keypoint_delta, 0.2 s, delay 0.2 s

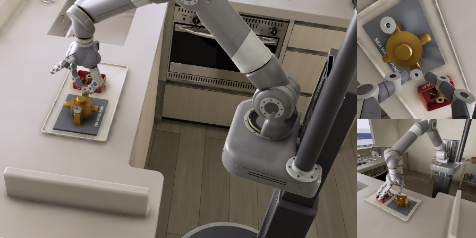R -209 1051 1334, 0 100 0, -81 -1 59, 30, tips 0 -28 175, 30 125 157, 0 26 178, -30 124 157. Camera 1150, 7 66 75, 99 -11 0

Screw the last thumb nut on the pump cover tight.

R500508501513501543488501456t500500500i500499500m500499500r500500500
